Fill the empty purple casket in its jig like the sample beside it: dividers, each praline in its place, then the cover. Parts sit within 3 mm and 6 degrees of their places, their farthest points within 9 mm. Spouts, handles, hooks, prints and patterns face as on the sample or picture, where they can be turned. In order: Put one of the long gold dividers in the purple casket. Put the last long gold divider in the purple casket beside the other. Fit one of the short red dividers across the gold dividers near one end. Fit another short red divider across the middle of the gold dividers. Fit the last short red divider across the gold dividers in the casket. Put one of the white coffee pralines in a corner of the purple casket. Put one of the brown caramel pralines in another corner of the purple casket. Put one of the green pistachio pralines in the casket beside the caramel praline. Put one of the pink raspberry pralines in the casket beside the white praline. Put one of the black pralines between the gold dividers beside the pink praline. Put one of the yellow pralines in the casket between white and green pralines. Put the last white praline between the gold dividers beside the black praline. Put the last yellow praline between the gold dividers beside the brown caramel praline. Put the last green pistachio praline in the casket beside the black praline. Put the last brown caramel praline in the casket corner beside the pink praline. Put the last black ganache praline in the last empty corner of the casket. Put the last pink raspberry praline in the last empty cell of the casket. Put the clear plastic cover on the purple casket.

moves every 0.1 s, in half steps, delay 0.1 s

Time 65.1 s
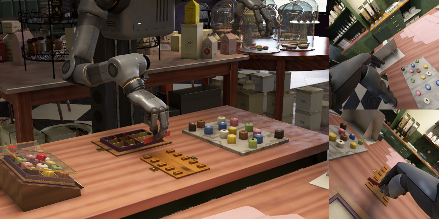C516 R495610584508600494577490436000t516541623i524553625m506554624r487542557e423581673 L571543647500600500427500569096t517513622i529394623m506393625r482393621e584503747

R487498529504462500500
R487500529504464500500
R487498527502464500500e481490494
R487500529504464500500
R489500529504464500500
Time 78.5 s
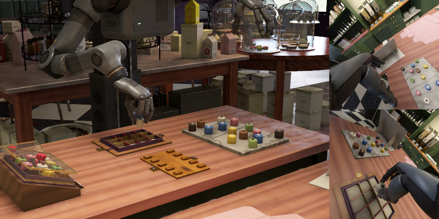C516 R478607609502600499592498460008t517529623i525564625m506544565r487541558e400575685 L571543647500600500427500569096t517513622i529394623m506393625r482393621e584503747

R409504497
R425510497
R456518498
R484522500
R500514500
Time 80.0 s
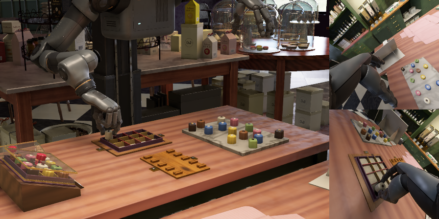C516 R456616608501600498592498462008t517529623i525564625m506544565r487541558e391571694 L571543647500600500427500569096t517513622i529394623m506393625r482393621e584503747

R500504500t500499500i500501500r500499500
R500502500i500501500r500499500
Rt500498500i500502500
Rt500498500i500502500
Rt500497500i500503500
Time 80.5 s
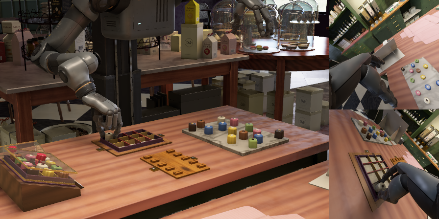C516 R456618608501600498592498462011t516528623i525566625m506544565r487541558e392571694 L571543647500600500427500569096t517513622i529394623m506393625r482393621e584503747

hold
hold
Ri500502500
R500498500
R500488500i500502500
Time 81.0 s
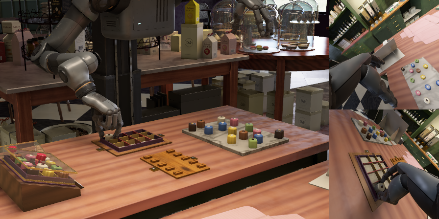C516 R456618608501600498592498462015t516525623i525568625m506544565r487541558e392571694 L571543647500600500427500569096t517513622i529394623m506393625r482393621e584503747

R502474500
R508454503t500499500m500500504r500500504e500498496
R519438510t500498500m500500506r500499506
R548446521m500500507r500499506
R578466533500502500500m500500505r500500504
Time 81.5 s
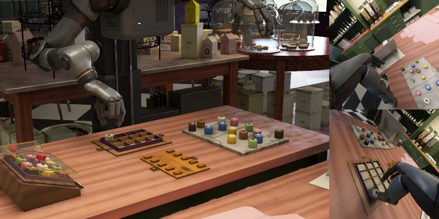C516 R459607609501600498592498462017t516523623i526570625m506544570r487540563e391570693 L571543647500600500427500569096t517513622i529394623m506393625r482393621e584503747

R594484537m500500503r500500503
R600494540i500501500m500500502
R603496542500502500500r500500501
R603496542
R601498542502502498500e555530483
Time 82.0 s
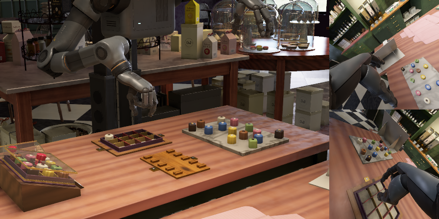C516 R483604618501600498592499461018t516523623i526571625m506544574r487540566e398575688 L571544647500600500427500569096t517513622i529394623m506393625r482393621e584503747

R601498542e561530484
R602498540500502498500e564526482
R602498540e566524479
R601498542e572522481
R598498540500502500500
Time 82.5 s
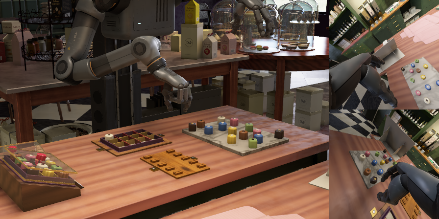C516 R511603629502600499591498459018t516523623i526571625m506544575r487540566e415582683 L571543647500600500427500569096t517513622i529394623m506393625r482393621e584503747

R584506534
R565516526
R536524517
R511524507
R498516500
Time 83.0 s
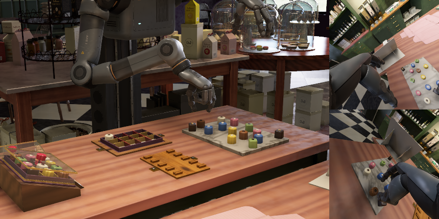C516 R531607638501600499591499458018t516523623i526571625m506544575r487540566e429585680 L571544647500600500427500569096t517513622i529394623m506393625r482393621e584503747

hold
hold
hold
R500510500
R500522500
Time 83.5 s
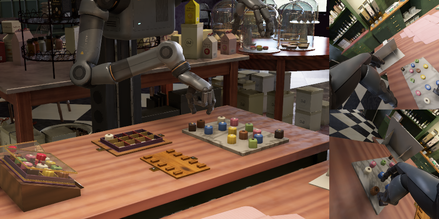C516 R531608638502600499591498458018t516523623i526571625m506544575r487540566e429586681 L571543647500600500427500569096t517513622i529394623m506393625r482393621e584503747

R500532500
R500534500t501502500i500498500
R498530500t501504500i500496500
R500518500
R500508500t500503500i500496500
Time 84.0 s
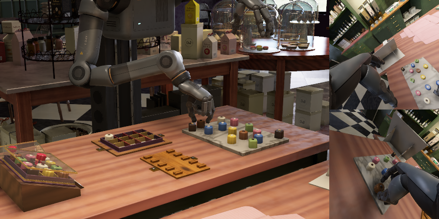C516 R530616638501600499591498458014t517525623i525568625m506544575r487540566e428586683 L571543647500600500427500569096t517513622i529394623m506393625r482393621e584503747

Rt500503500i500496500
Ri500496500
R500500500t500501500i500498500
Rt501504499i500495498m500500498r500501498
Rt501505499m500500497r500500497
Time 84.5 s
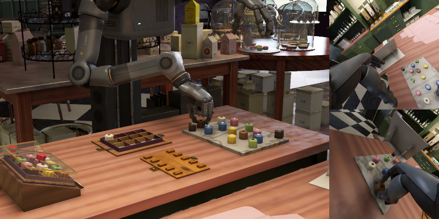C516 R531617638502600499591498458011t517527623i525565625m506544574r487540566e428586683 L571543647500600500427500569096t517513622i529394623m506393625r482393621e584503747

Rt501507499i500494499m500500497r500500497
Rm500500497r500500497
Rm500500497r500500497
Rm500500497r500500497
hold
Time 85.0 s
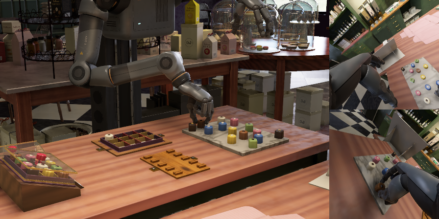C516 R531617638502600499591498458009t517529623i525564625m506544569r487540561e428586683 L571543647500600500427500569096t517513622i529394623m506393625r482393621e584503747

R500490500m500500497r500501498
R498478500
R494460499
R483450496t501505499m500501498r500501499
R455462488
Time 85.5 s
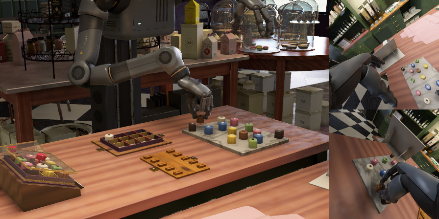C516 R530611637502600499591498458009t517529623i525564625m506544566r487541559e428586682 L571543647500600500427500569096t517513622i529394623m506393625r482393621e584503747

R422484480
R405496475502498500500
R401498476
R403496475500498500500
R405498475t501506499i500493498
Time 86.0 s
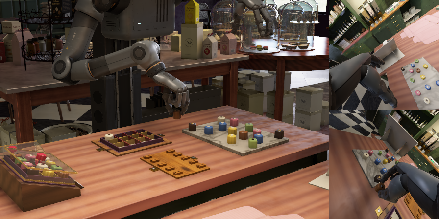C516 R508607632502600499591498459009t517529623i525564625m506545565r487542558e412582685 L570543646500600500428500569096t517513622i529394623m506393625r482393621e584503747

R405498475
R407498475500498502500
R417504478e457476528
R432510483
R463518490
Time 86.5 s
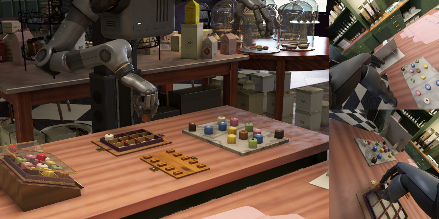C516 R483607625502600499592498460009t517529623i525564625m506545565r487542558e396574692 L570543646500600500427500569096t517513622i529394623m506393625r482393621e584503747

R487520495
R500514500
hold
hold
hold
R500508500
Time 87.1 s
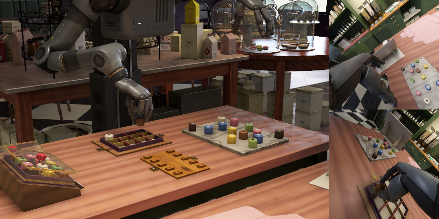C516 R480610624501600499592498460009t517529623i525564625m506545565r487542558e394573695 L571544646500600500427500569096t517513622i529394623m506393625r482393621e584503747

R500518500
R500524500
R500526500
R500522502
R502516502498500500500t501505499i500495499
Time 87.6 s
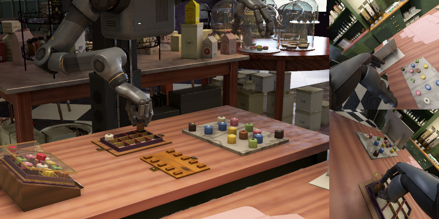C516 R480615624501600499592499460009t517529623i525563625m506545565r487542558e394574696 L571543647500600500427500569096t517513622i529394623m506393625r482393621e584503747

R500510500t500502500i500498500
R500506500t500499500i500501500
R500502500t500499500i500501500
Rt500498500i500502500
Rt500497500i500502500
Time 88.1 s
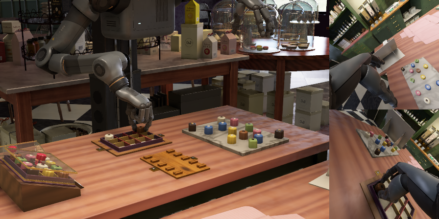C516 R480618624501600498592498460011t516528624i525565625m506545565r487542558e395574696 L571543647500600500427500569096t517513622i529394623m506393625r482393621e584503747

Rt500494500i500506500m500500502r500500501
Rt501494500i501506500m500499505r500499504
Rt501497500m500500506r500499505
Rm500500506r500499505
Rm500500505r500499504
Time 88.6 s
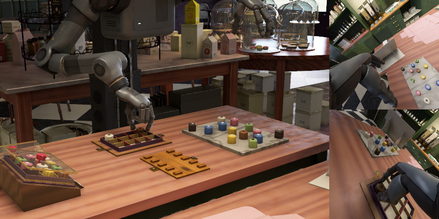C516 R480618624501600498592498460019t517522624i526570625m506544568r487541561e395574696 L571543647500600500427500569096t517513622i529394623m506393625r482393621e584503747

R500498500i500499500r500499503
R500488500
R500474500m500500501r500500501
R506454501
R520440502
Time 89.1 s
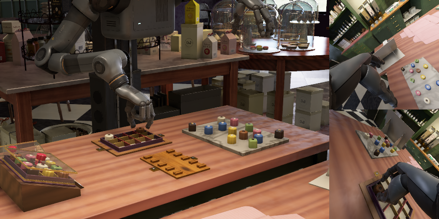C516 R480616624501600498592498460019t517522624i526571625m506544574r487540566e394574696 L571543647500600500427500569096t517513622i529394623m506393625r482393621e584503747

R550448501500498500500
R578464500500496500500
R597482502502494500500
R605494502
R607496502500496500500
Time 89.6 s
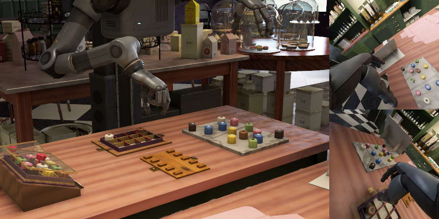C516 R496604625501600499593498463019t517522624i526570625m506544575r487540566e403576684 L571543647500600500427500569096t517513622i529394623m506393625r482393621e584503747

R607496503500494500500e584520456
R607498505500494498500
R607498503500496498500
R609498503498496498500
R607498503498496498500
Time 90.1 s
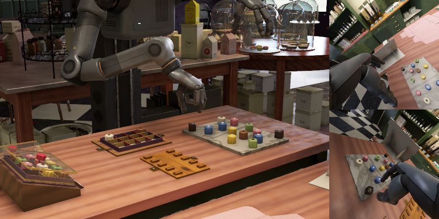C516 R525603625501600499594499467019t517522624i526570625m506544575r487540566e426580671 L571543647501600500427500569096t517513622i529394623m506393625r482393621e584503747

R607496503500496498500
R607496502500496498500
R609498503500494498500
R605500504
R587508501500498498500
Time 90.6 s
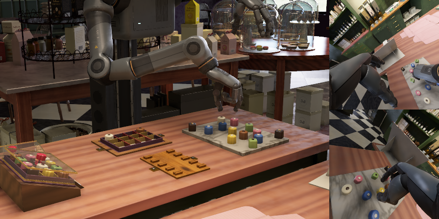C516 R555603626501600499596498471019t517522624i526570625m506544575r487540566e450578664 L571543647501600500427500569096t517513622i529394623m506393625r482393621e584503747

R566518501500498498500
R534524501
R510524499
R498516500
hold
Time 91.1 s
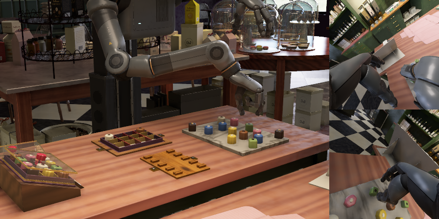C516 R570607626502600499596498473019t517522624i526570625m506544575r487540566e463574663 L571544647500600500427500569096t517513622i529394623m506393625r482393621e584503747

R498502500500500500500
hold
R500502500
R500510500
R500522500
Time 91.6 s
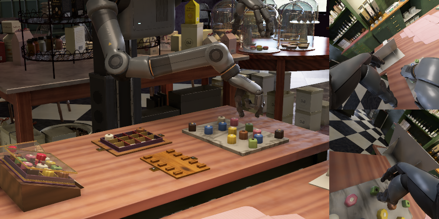C516 R569608626502600499596498473019t517522624i526570625m506544575r487540566e463574663 L571543647500600500427500569096t517513622i529394623m506393625r482393621e584503747

R500530500
R500534500t500503500i500497500
R500528500t500505500i500494500
R500520502t500505500
Rt500504500i500494500
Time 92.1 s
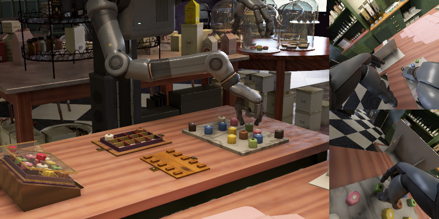C516 R570615626502600499596498473015t517524624i525568625m506544575r487540566e462575665 L571543647500600500427500569096t517513622i529394623m506393625r482393621e584503747

Rt500504500i500494500
R500500500t500501500i500496500
Rt500503499i500496498
Rt501506498i500494497m500500497r500500497
Rt501507498
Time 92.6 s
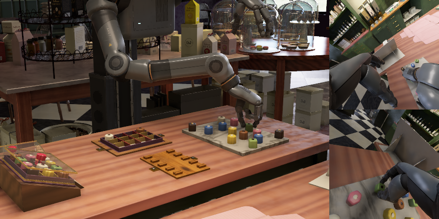C516 R570617626502600499596498473010t517527624i525562626m506544575r487540566e462576665 L571543647500600500427500569096t517513622i529394623m506393625r482393621e584503747

Rt501508499i500494499m500500497r500500497
Rm500500497r500500497
R500496500t501506499m500500497r500500497
R498488500m500500497r500500497
R496474500
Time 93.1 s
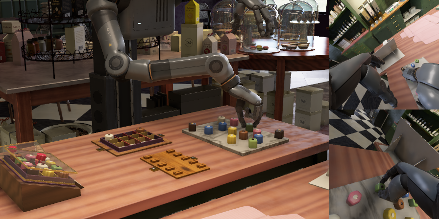C516 R570616627502600499596498473008t517529624i525562625m506544570r487540562e463576665 L571543647500600500427500569096t517513622i529394623m506393625r482393621e584503747

R486458499m500500497r500501498
R468450497500504500500
R433466495500516502500
R405486493500526502500
R389498493500530500500
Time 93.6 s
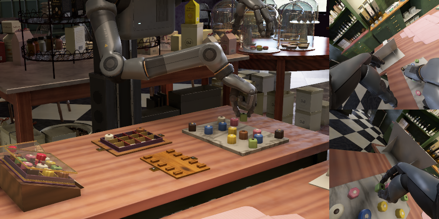C516 R562607626502600499595498468008t517529623i525562625m506544566r487541559e456577664 L571544647500600500427500569096t517513622i529394623m506393625r482393621e584503747

R387500491500532500500
R389500491500532500500
R389500491500534502500
R389500491500534502500
R389500493500534502500
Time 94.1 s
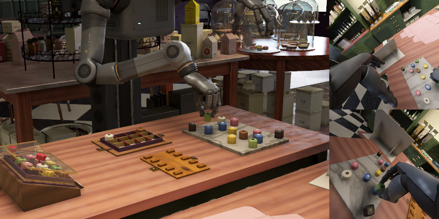C516 R532607624502600498581498442008t517529623i525562625m506544566r487541559e433584675 L571543646500600500428500569096t517513622i529394623m506393625r482393621e584503747

R389500493500532500500
R387500491500532500500
R389500491500534502500
R389500491500534502500
R389500491500534502500
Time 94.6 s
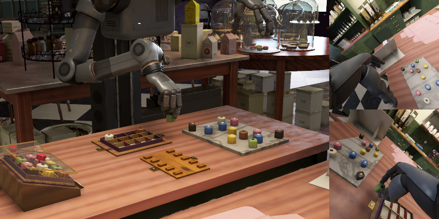C516 R502606621502600498559497420007t517529623i525562625m506544566r487541559e415584690 L571543647500600500427500569096t517513622i529394623m506393625r482393621e584503747

R391502493500532502500
R401504494500524500500
R417508494500516500500
R447518495500510502500
R480524498
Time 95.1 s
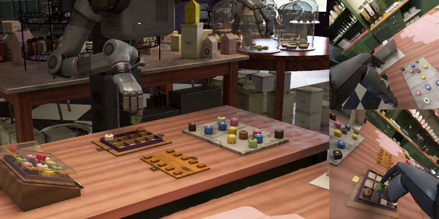C516 R474607620501600498538498408007t517529623i525562625m506544566r487541559e402580705 L571543647500600500427500569096t517513622i529394623m506393625r482393621e584503747

R498516498
hold
R500500500
hold
hold
